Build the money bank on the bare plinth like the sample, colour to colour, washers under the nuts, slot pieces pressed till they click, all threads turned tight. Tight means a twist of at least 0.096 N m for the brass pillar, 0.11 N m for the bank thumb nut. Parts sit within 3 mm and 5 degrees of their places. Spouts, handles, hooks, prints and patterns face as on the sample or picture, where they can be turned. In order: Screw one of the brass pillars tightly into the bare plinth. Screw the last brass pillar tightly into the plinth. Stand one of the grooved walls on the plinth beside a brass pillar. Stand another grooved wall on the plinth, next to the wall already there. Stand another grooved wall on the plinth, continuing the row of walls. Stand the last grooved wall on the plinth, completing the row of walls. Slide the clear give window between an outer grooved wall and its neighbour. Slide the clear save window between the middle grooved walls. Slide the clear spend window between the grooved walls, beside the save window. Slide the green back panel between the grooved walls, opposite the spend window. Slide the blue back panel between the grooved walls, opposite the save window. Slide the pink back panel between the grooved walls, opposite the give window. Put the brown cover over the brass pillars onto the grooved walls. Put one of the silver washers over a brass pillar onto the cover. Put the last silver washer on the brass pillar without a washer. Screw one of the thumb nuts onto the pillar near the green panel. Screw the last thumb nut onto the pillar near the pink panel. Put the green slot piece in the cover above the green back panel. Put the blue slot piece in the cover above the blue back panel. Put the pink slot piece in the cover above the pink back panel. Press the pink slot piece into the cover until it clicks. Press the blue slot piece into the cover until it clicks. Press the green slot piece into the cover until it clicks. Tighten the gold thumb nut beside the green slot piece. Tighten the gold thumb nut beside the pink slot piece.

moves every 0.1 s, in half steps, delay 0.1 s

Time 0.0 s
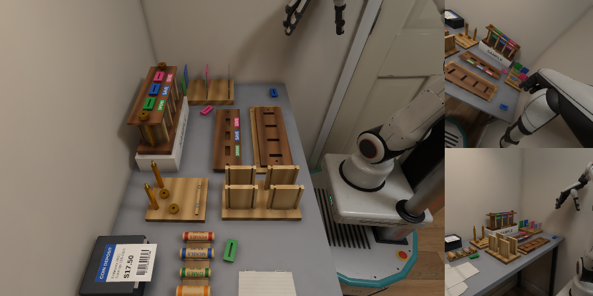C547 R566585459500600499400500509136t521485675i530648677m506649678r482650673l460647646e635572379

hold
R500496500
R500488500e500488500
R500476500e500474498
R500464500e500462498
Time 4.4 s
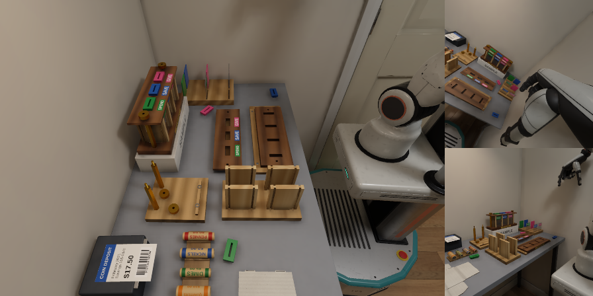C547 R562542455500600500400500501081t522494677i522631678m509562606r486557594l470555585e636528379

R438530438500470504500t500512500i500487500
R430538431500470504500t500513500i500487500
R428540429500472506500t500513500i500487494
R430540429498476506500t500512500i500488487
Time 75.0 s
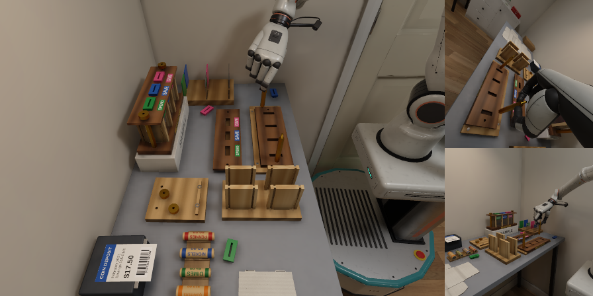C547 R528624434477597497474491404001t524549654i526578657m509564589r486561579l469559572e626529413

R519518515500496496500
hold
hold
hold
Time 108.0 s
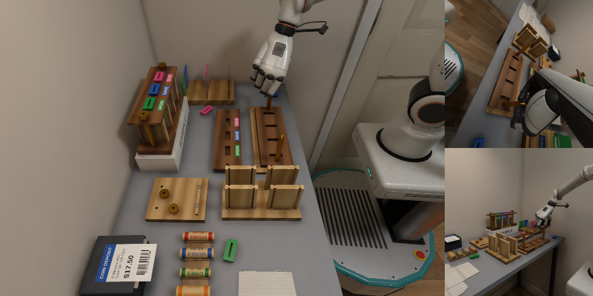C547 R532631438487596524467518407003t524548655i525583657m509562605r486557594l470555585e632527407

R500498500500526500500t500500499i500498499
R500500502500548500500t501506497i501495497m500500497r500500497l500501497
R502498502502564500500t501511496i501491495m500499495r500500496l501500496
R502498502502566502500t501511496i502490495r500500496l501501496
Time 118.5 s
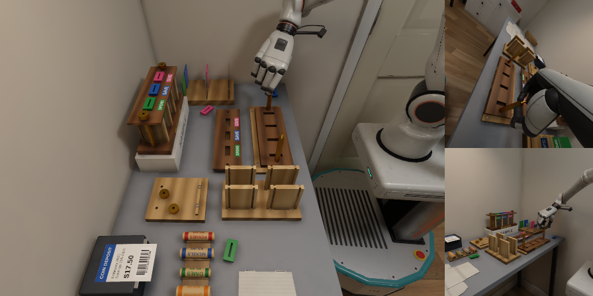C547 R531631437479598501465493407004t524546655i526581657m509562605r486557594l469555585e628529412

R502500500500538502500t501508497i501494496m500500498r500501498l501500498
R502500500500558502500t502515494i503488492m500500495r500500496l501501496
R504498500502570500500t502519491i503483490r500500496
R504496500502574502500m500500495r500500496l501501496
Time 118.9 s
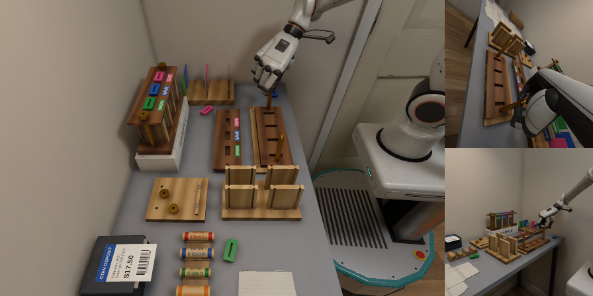C547 R532632438482598509432494427000t525550654i526580656m509562601r486557590l470556581e638526404

R504496498502574502500t502517492i503483491m500500496r500500496l501501497
R502496498502560502500m500500496r500500496l501501497
R502496498502542502500t502517492m500500496r500501496l500501497
R502498498502532502500m500500496r500501496l500501497
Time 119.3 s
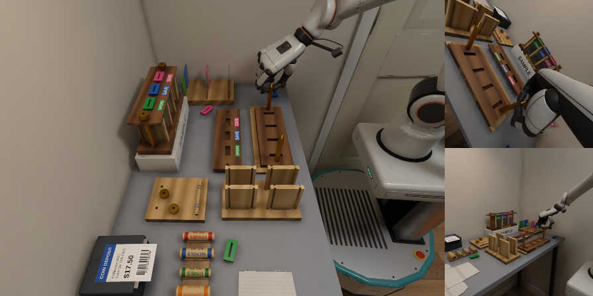C547 R532632439488598516407494465000t525551654i526580656m509562596r486557585l470558577e650526396

R502498498502530502500m500500496r500501496l500501497
R502498498502530500500m500500496r499501497l500501497
R502498498502530500500
R502498498500530500500m500501497r499502498l500501498
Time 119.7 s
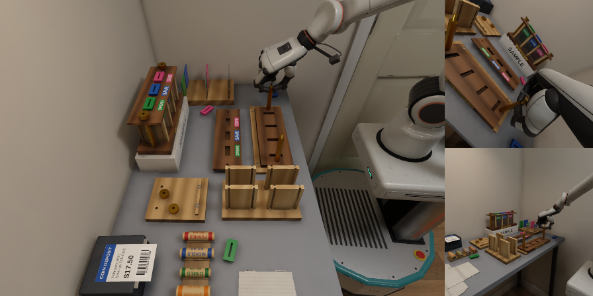C547 R533632439492598520401494488000t525551654i526580656m509562591r486558581l469559573e655526394

R502498498500528500500
R502498498502526500500
R502498498502524500500m500501500r500502499
R502498498502524500500
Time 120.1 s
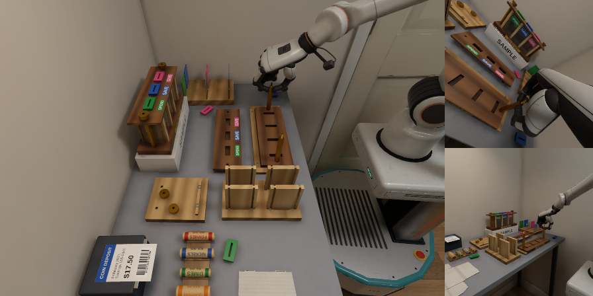C547 R533631439496598521400494508000t525551654i526580656m509563589r486560580l469560572e657527394

R502498498500524500500
R502498498500524500500
R502498498502524500500
R502498498502524500500
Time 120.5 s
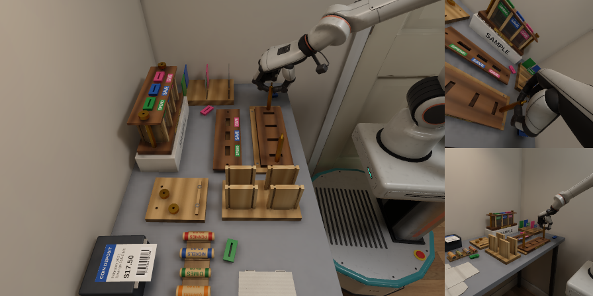C547 R533632439500598521404494526000t525551654i526580656m509564589r486561579l469560572e658527395

R502498500500528500500
R500498500500538498500
R500498500502546498500
R500498500502548500500
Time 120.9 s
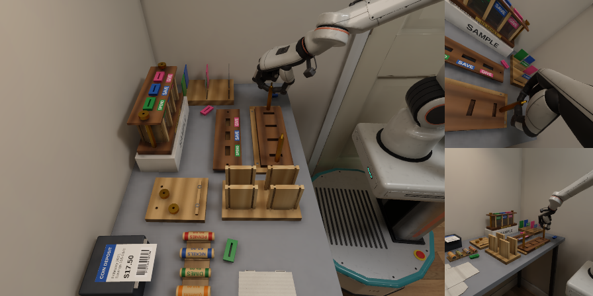C547 R534632439507598520417494555000t525551654i526580656m509564589r486561579l469560572e654526397

R500498500502552500500
R500498500502566498500
R500498500502580498500
R500498500500588498500
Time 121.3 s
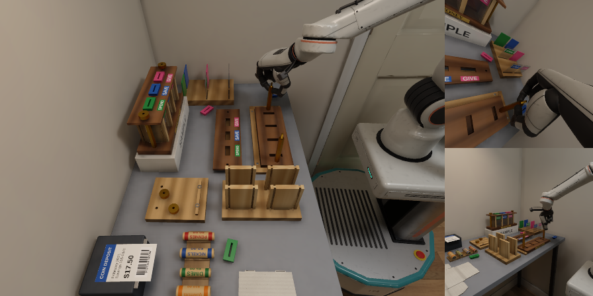C547 R535632438514598516449494586000t525551654i526580656m509564589r486561579l469560572e641526398

R500498500500592498500
R498498500500596496500
R498496500500600496500
R500498500500604498500
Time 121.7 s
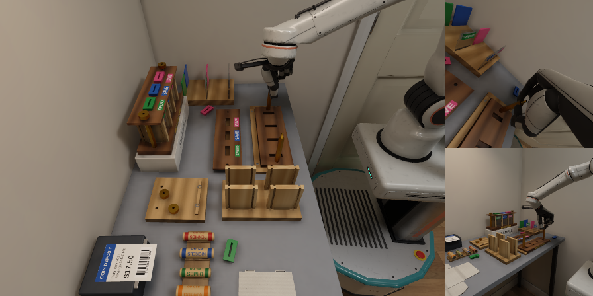C547 R535631437521598502520493598000t525551654i526579656m509564589r486561579l469560572e616531399

R500498500500606498500
R500498500498606498500
R500498500496606498500
R500498502496604498500
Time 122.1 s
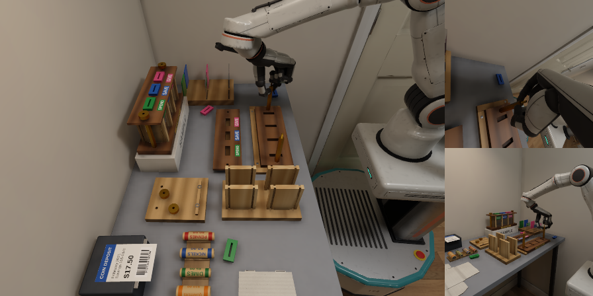C547 R535632436517598487584493554000t525551654i526579656m509564589r486561579l469560572e597541406

R498498502498606500500
R500498502498604500500
R500498500496598500500
R500498500496592500500
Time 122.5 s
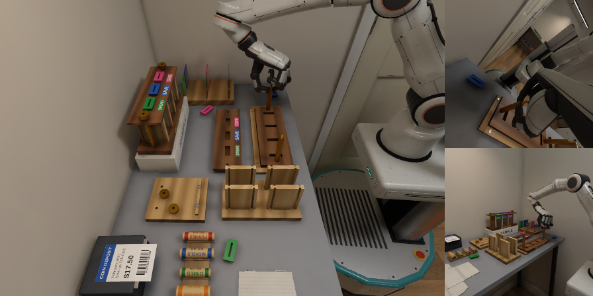C547 R533632435503598479598493480000t521550654i526580656m509564589r486561579l469560572e593546417

R500496500498586502500
R500496500498578502500t509519490
R500496502498560502500
R502496504498538502500
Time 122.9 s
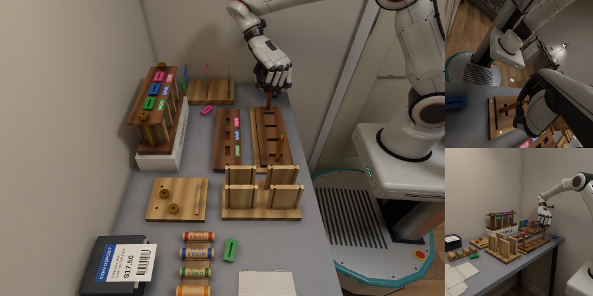C547 R532632435491598481570492429000t519551654i526578655m509564589r486561579l469560572e600543422

R502496504498518502500
hold
R502496504500502504500
Rt510519490i503485492
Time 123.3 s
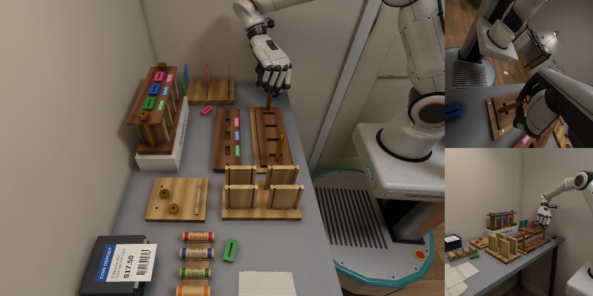C547 R532632435490598481566492425000t519551654i526579655m509564589r486561579l469560572e601542422

hold
R504496504t507513494i501489495
R506496506500500500500t501504498i498496498
R506494506t499499500i498500500
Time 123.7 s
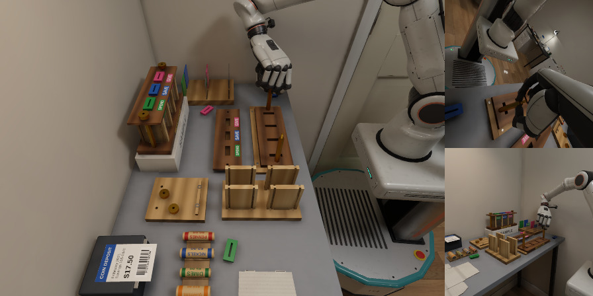C547 R532632435490598481566492425000t521550654i527580656m509564589r486561579l469560572e601542422

Rt498498500i499501500
Rt499498500i499501499
Rt500498500i500501499
R500496500500498500500t501494500i499507499m500499503r500499502l500499502
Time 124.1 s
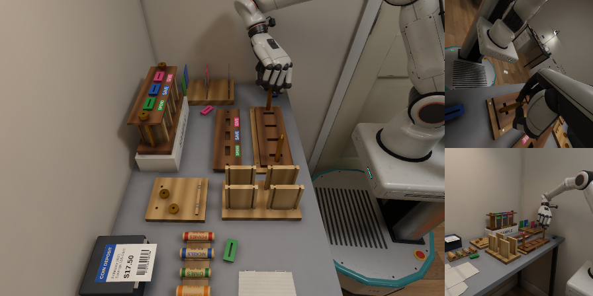C547 R532631436489598481566493425003t519548654i526582656m509564589r486561579l469560572e602542423

R500488500500486500500t502489500i498514499m500499508r500498506l500498505
R500480500500472500500t502485502i497518500m500499508r500495507l501496506
R500472498500458500500t499485509i496517508m500500509r500498508l501499505
R500466498500448500500t498486516i497515518m500499508r500500505l500500505
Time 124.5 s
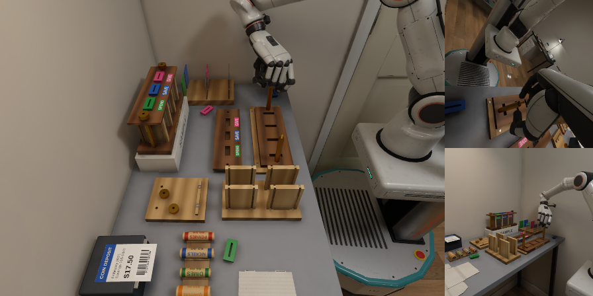C547 R532627436493597479580493440028t521532658i523602658m509563599r486557587l469556578e599543422

R498464496502446502500t500485518i498514519m500499506r500501505l500500504
R497464490506446506500t503483512i500510511r500500503
R492470467507444510500t502484505i501514504m500500502r500500503l501500502
R487480447509442513500t501491501m500500501r500499502l501500502
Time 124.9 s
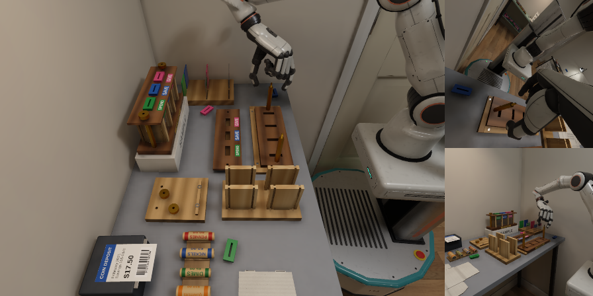C547 R531619431496598479598501483062t522509677i522623678m509562605r486558593l469556583e598542415

R482490435507438512500t499495500
R480494431505436512500t500498500i500502500l501499501
R480496431503434510500t500499500
R480496431501434508500
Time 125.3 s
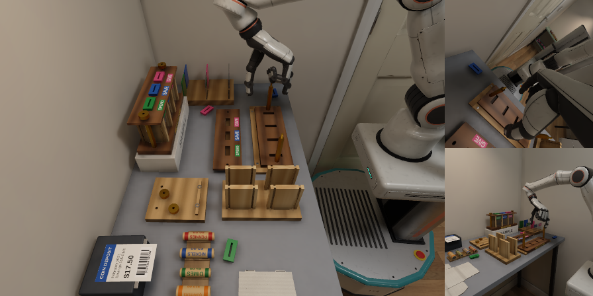C547 R527619418497598481596508526066t522506676i522627678m509562605r486557594l470556584e601539404

R478496430501432508500
R478498430502434506500
R479496428502432506500
R478496430502432506500
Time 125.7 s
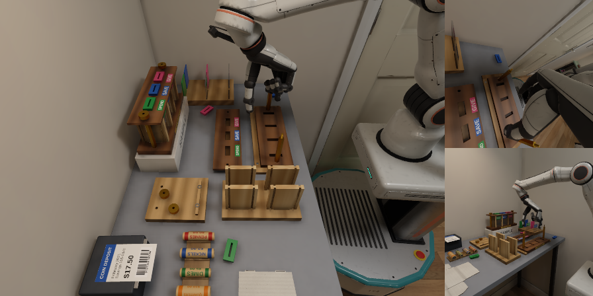C547 R522619402503598481569512571066t522506676i522627678m509562605r486557594l470556584e604537395

R480496431502434506500
R479496428502432504500
R478496430504432504500
R478498430504432506500
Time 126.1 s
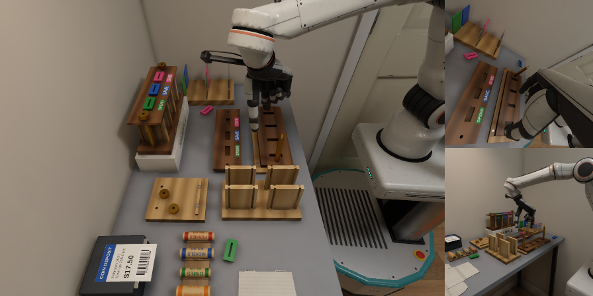C547 R517618385510599488517511598066t522506676i522627678m509562605r486557594l470556584e608535389

R481498429502434506500
R481496429502434506500
R480496431501432508500
R480496431501432508500
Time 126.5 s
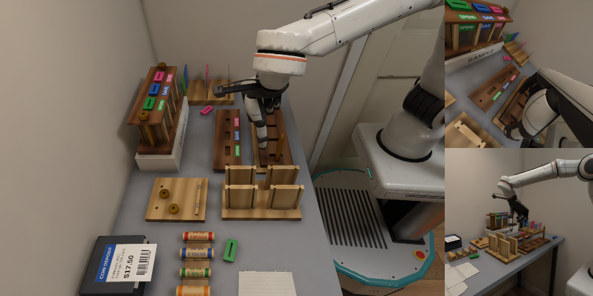C547 R513618371512599495471509595066t522506676i522627678m509562605r486557594l470556584e614533385

R480496431499434508500
R480496431499432510500
R482496433499432510500
R482496433497434510500
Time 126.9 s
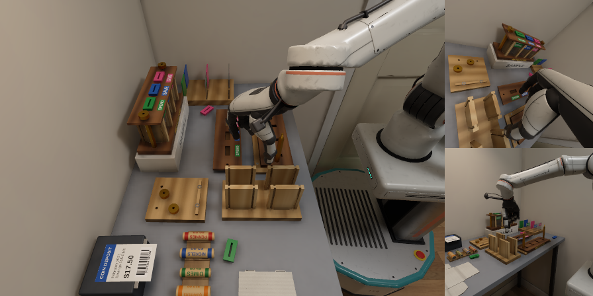C547 R509618355509600502427505568066t522506676i522627678m509562605r486557594l470556584e620531384

R482498433495434510500
R482498435495432510500
R484500439493436510500
R484502445493444510500
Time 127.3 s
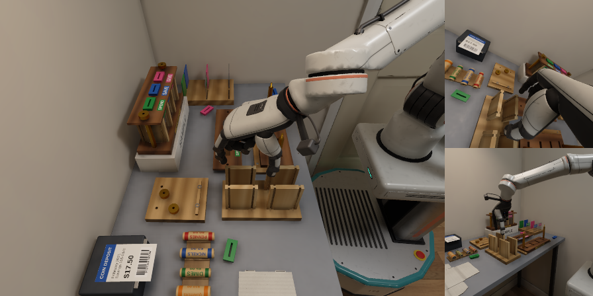C547 R504619340502600504403502522066t522506676i522627678m509562605r486557594l470556584e624529386

R486508461494460506500
R491512477494476504500
R496508494
R500502502496498502500
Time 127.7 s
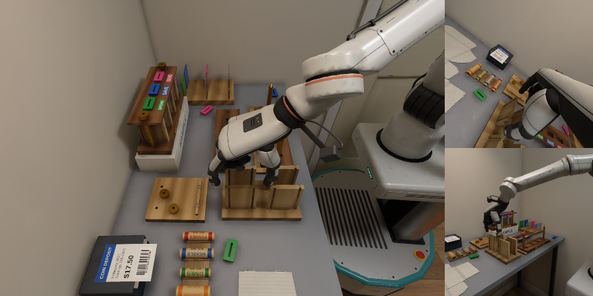C547 R502621333499600502400499500066t522506676i522627678m509562605r486557594l470556584e624530386

hold
hold
hold
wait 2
R502498504
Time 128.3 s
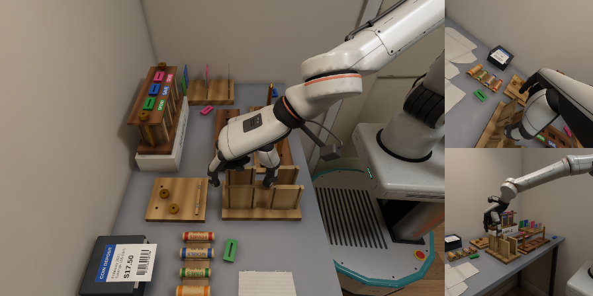C547 R502621333499600501400499500066t522506676i522627678m509562605r486557594l470556584e624529386

hold
hold
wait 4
R502506502t500506500i500494500
R502514502
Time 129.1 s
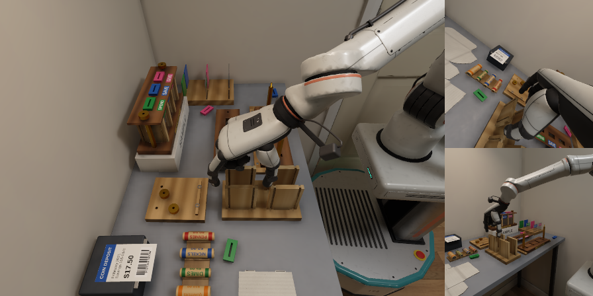C547 R502621333499600501400499500064t522507676i522625678m509562605r486557594l470556584e624530386

R502524502t500506500i500494500
R502528502t500505500i500494500
R502524502t500505500i500494500
R502514502t499504500i499495500
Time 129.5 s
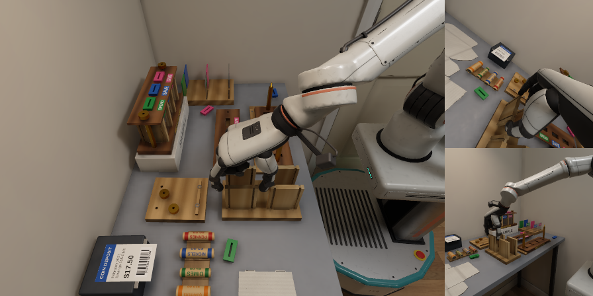C547 R502627333499600501400499501052t522515676i522616678m509562605r486557594l470556584e623530385

Rt499504500i499495497
Rt500501500i500499500
Rt501513499i501488500m500500498r500501498l500500499
Rt502527497i503475498m500499495r500500496l500500496
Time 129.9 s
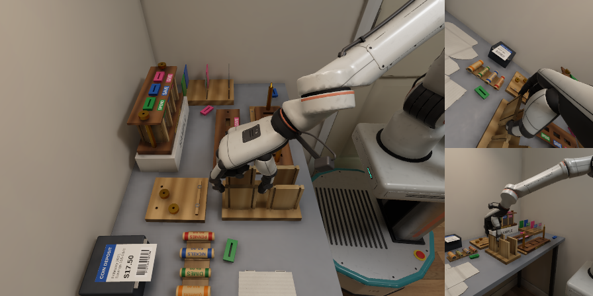C547 R502628333499600501400499500049t522517676i521613678m509562604r486557593l470556584e622530385

R504490502t503536494i504465494r500500496l501501496
R504480502t502535494m500500495r500500496l501501496
R502466500t502537493i503464491m500500495r500500496l501501496
R502456500m500500496r500500496
